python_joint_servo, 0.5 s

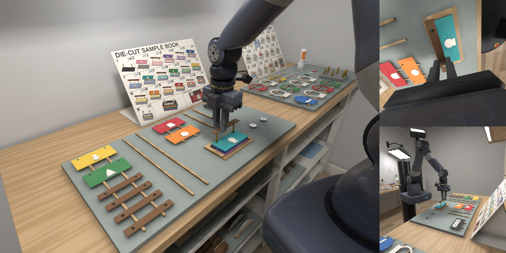R joints -15 35 99 0 45 83, 453 103 88, 1 0 -100, -93 -37 -1, 17. Torso joints 499. Base. Camera -64 402 428, 81 -31 -50, -37 -93 -2
arm.servo_j([-0.254, 0.612, 1.735, 0.003, 0.785, 1.446])
arm.gripper.move(0.017)
torso.move(0.499)
base.move(0.000, 0.000, 0.000)

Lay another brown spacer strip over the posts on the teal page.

arm.servo_j([-0.252, 0.634, 1.738, 0.002, 0.762, 1.446])
arm.gripper.move(0.013)
